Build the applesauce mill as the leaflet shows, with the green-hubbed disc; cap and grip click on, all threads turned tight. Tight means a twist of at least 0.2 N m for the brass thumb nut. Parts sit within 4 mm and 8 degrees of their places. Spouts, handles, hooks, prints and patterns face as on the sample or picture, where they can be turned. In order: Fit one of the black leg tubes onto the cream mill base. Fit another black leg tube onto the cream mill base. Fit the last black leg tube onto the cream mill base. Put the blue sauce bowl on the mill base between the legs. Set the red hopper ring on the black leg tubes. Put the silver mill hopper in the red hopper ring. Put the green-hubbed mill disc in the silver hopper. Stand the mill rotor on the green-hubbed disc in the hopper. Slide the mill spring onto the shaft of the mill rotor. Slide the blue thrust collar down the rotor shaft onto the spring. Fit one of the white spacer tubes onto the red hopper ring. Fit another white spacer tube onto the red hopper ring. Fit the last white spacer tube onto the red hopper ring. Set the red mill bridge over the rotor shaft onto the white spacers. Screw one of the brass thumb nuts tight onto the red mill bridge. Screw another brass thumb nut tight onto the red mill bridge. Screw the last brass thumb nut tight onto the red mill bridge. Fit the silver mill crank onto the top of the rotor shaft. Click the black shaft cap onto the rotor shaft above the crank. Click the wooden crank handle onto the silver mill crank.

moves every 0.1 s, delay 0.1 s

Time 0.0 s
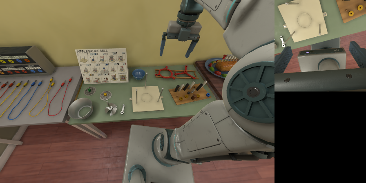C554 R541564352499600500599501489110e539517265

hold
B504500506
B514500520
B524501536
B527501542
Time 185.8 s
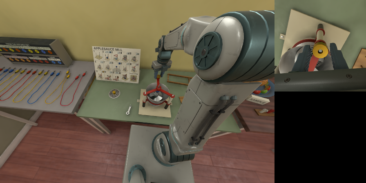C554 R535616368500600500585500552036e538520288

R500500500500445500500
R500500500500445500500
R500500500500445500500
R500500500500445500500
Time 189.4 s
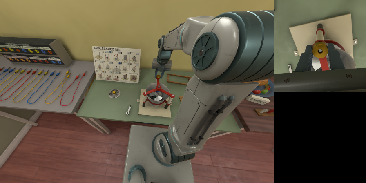C554 R535616368500600500595500468028e537520288

R500500500500560500500
R500500500500559500500
R500500500500559500500e494500500
R500500500500559500500
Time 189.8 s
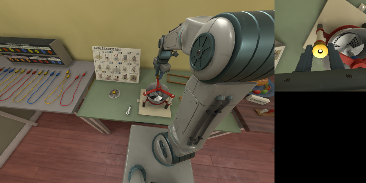C554 R535616368499600500530500404028e535520288

R500500500500559500500
R500500500500559500500
R500500500500559500500
R500500500500559500500
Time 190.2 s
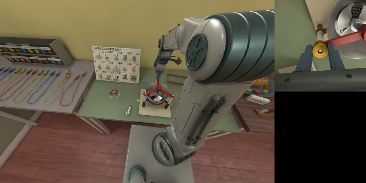C554 R535616368500600500458500409028e534520288

R500500500500559500500
R500500500500556500500
R500500500500536500500
R500500500500515500500
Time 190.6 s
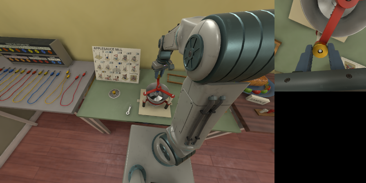C554 R535616368500600500403500476028e533520288

hold
hold
R500500500500500500510
R500500500500500500509
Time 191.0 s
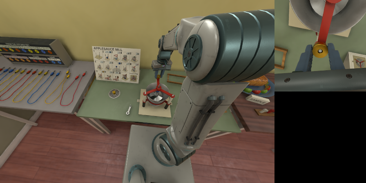C554 R535616368500600500402500481028e533520288

hold
hold
R500500500500496500500
R500500500500478500500
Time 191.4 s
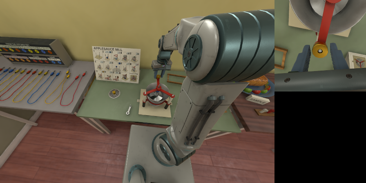C554 R535616368500600500402500481037e533520288

R501500500500458500500
R501500500500447500500
R500500500500445500500
R500500500500445500500
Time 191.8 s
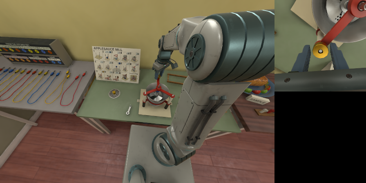C554 R535616368500600500428500430037e534520288

R500500500500445500500
R500500499500445500500
R500500499500445500500
R500500500500445500500
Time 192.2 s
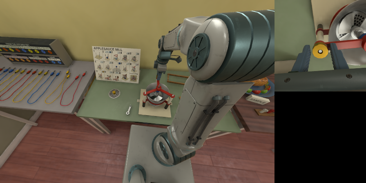C554 R535616368500600500507500400037e535520288

R500500501500445500500
R500499501500445500500
R500499500500445500500
R500500499500445500500
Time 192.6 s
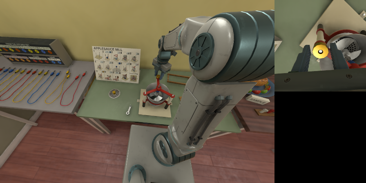C554 R535616368500600500568500427037e536520288

R501500499500445500500
R500500500500444500500
R500500501500444500500
R500500500500445500500
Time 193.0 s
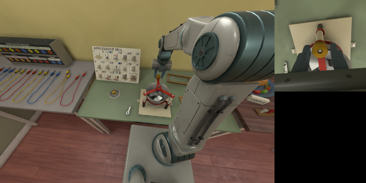C554 R535616368499600500600501497037e537520288

R500500500500445500500
R500500500500445500500
R500500500500445499500
R500500500500445499500
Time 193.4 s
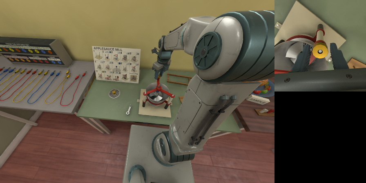C554 R535616368499600500574501568037e538520288

R500500499500448500500
R501500500500466500500
hold
hold
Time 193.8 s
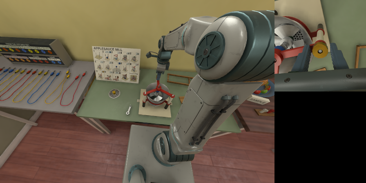C554 R535616368500600500523500597037e539520288

R500500500500500500477
hold
hold
hold
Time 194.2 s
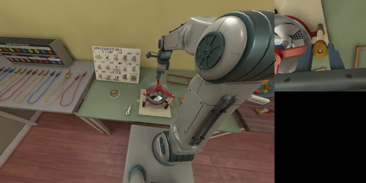C554 R535616368500600500523500597028e539520288

R500500500500504500500
R500500500500522500500
R500500500500542500500
R500500500500553500500
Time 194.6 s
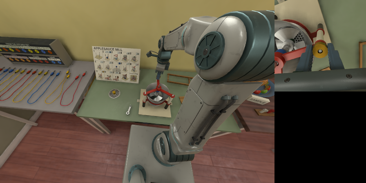C554 R535616368500600500550500587027e538520288

R500500500500555500500
R500500500501555500500
R500500500501555500500
R500500500500556500500
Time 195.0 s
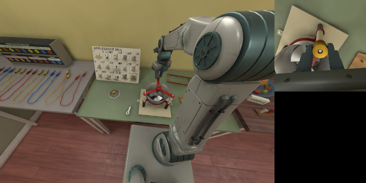C554 R535616368500600500596500527027e538520288

R500500500500554501500
R500500500500491500500
hold
hold
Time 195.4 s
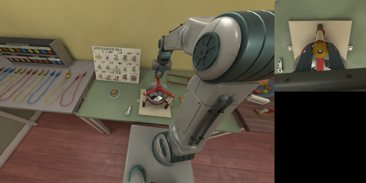C554 R535616368500600500599500511028e537520288

hold
hold
R500500500500505500500
R500500500500509500500
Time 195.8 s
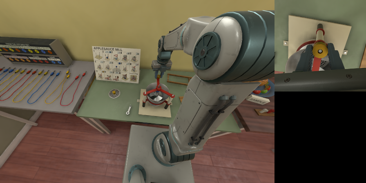C554 R535616368500600500599500516027e538520288

R500500500500507500500
hold
hold
R500499500500521500500
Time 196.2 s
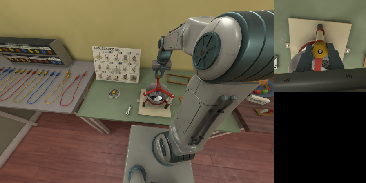C554 R535616368500600500600500508027e537520288

R500499500500542500500
R500499500500554500500
R500500500500483500500
hold
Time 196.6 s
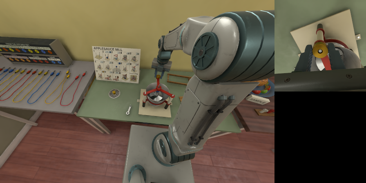C554 R535616368500600500596500470030e537520288

hold
hold
hold
R500500500500504500500
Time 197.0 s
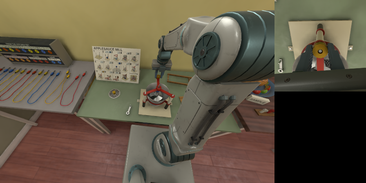C554 R535616368500600500600500497028e537520288

R500500500500507500500
hold
R500500500500504500500
hold
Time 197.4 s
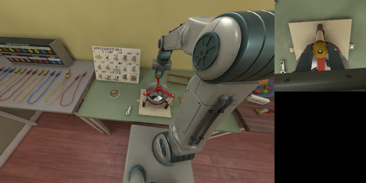C554 R535616368500600500600500493028e537520288

hold
R500500500500502500515
hold
hold
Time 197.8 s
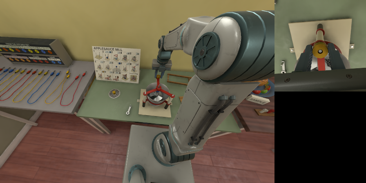C554 R535616368500600500600500491043e537520288

hold
R500499499500500500500
R500495499
R501489499
R505480498500499500500
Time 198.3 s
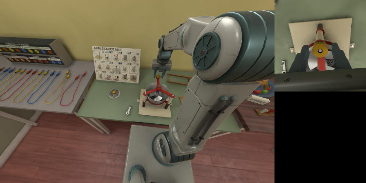C554 R535616367500600500600500491043e537520287

R511475495500497500496
R524482489500493500500
R535495483500489500500
R545508479500487500500
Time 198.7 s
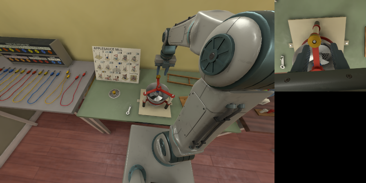C554 R539608365500600500600500496039e539519282

R549514477500485500500
R551517476500485500500
R551517476500485500500
R551517476500485499500
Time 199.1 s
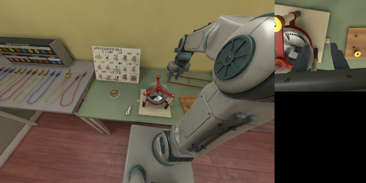C554 R561613355499600501598501518039e543518277

R552517476499484499500
R552517476499484500500
R551517476500485500500
R551518475500485500500
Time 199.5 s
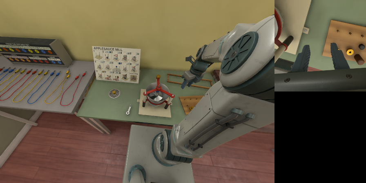C554 R580619347499600500593501537039e545518278

R550520476500485499500
R548526478500485499500
R543532480500486499500
R535540483500489500500
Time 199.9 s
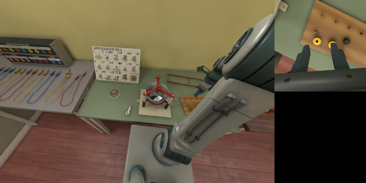C554 R600628337499600500583500555039e550520284

R527546487500492500500
R518546491500495500500
R510540495500497499500
R504528498
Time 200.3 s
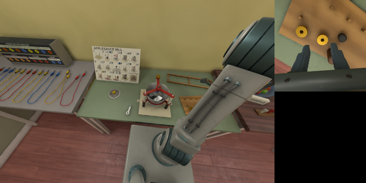C554 R612645331499600500576501565039e561525296

R501517500
R500508500
hold
hold
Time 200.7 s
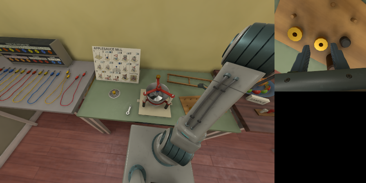C554 R613654331500600500575500566039e565528301

hold
R500503501500499500500
R500506502500498500500
R500511502
R500513501
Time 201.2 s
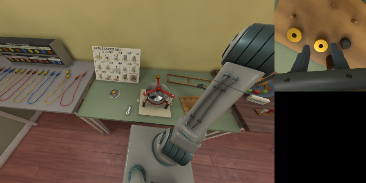C554 R613655331500600500574500567039e566528301

R500512500
R500508500
hold
hold
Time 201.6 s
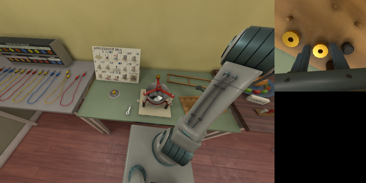C554 R613660331500600500574500567039e568530304

R500500500
R500500500500499500476
hold
R500500500500500500500
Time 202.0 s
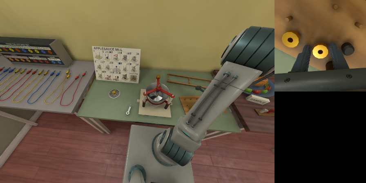C554 R613660331500600500574500568029e568530304

hold
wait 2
R500495500
R500489500
R500478500
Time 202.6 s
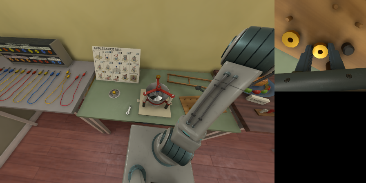C554 R613660331500600500574500567029e568530304

R500468500
R500457500
R499450500
R495446500500498500500
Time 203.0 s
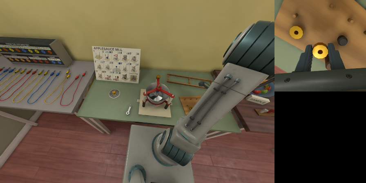C554 R613645331500600500574500567029e560524294

R489446500500496500500
R480449500500493500500
R471454501500490500500
R461463501500487501500
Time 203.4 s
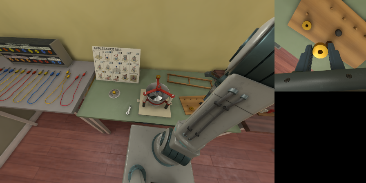C554 R609626332500600501570499571029e552520282

R454471501499485501500
R449479501499483500500
R446485502500482500500
R445489501500481501500
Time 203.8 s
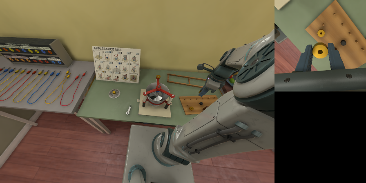C554 R591613332500600500554500584029e544517267

R445490501500481501500
R445489502500481501500
R444489502500481500500
R445490502500481501500
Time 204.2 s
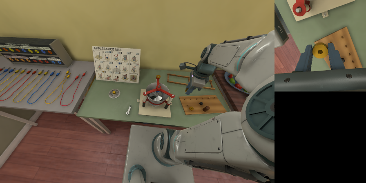C554 R568608332500600500530500596029e539517255

R445490501500482501500
R445489502500482501500
R444489502500481500500
R444490502500481501500
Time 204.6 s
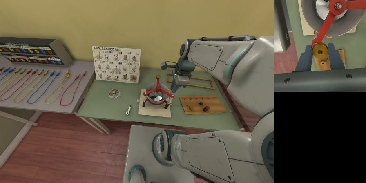C554 R543603333500600500500500600029e539518248

R445490502500481501500
R447490502500482501500
R450491502500483500500
R458497501500486501500
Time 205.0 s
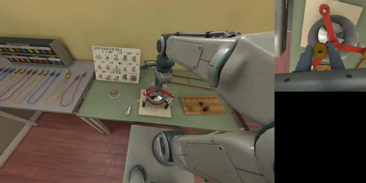C554 R523600333500600500477500597029e539518249

R469503501500490501500
R483508501500494501500
R493510501
hold
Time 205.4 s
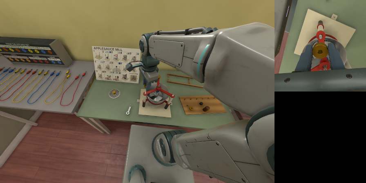C554 R510600333499600500462500593029e539517253

hold
R501500500
hold
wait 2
R500504500
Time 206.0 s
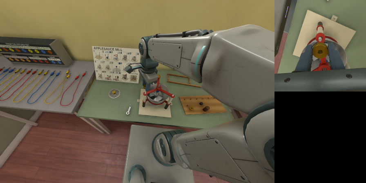C554 R510602333499600500462500592029e539517254

R501510500500500499500
R501517500
R502521500
R501519500
